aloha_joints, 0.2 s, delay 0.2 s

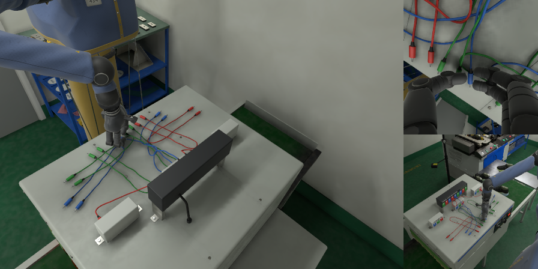R joints 110 53 -126 120 -62 8 -147, 615 -291 20, -9 13 -99, 52 -84 -16, 11, tips 0 -19 158, 15 14 159, -15 14 160. Torso joints 934. Base. Camera 1302 -660 887, -41 54 -74, 73 68 9
[1.921, 0.917, -2.196, 2.101, -1.089, 0.143, -2.565, 0.07, 0.000, -0.019, 0.158, 0.015, 0.014, 0.159, -0.015, 0.014, 0.160, 0.934, 0.000, 0.000, 0.000]

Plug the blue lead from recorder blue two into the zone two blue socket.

[1.903, 0.915, -2.199, 2.094, -1.079, 0.129, -2.571, 0.05, 0.000, -0.017, 0.158, 0.015, 0.014, 0.160, -0.015, 0.015, 0.160, 0.934, 0.000, 0.000, 0.000]
